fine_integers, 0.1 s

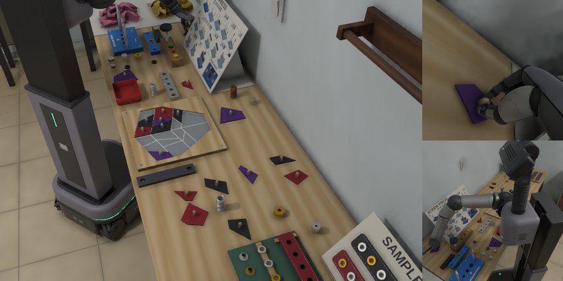R 571 -188 12, 0 0 -100, 41 -91 0, 1, tips 13 30 105, 14 51 105, 5 37 56, -8 35 50. Base. Camera -954 -1239 1002, 62 38 -68, 51 -86 -1
57079,-18785,1181,30678,6629,25,144,1256,2989,10480,1357,5060,10533,493,3727,5640,-839,3484,5029,0,0,0

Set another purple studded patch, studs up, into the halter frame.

57140,-18775,5032,30677,6624,35,0,1278,3500,10349,1412,4621,10410,487,3722,5622,-838,3494,5031,-16,-12,-1
